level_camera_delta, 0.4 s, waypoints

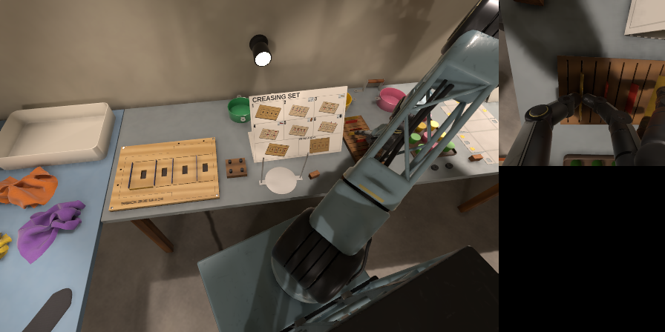R 562 881 649, -1 100 4, -19 -4 98, 0, tips 0 -13 176, 30 125 156, 0 10 179, -30 122 160. Base. Head -25 56. Camera 923, 0 83 55, 100 0 0

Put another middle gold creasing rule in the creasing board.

R499480500501500499500t500511495i500493506m500483491r500494505 B500500499
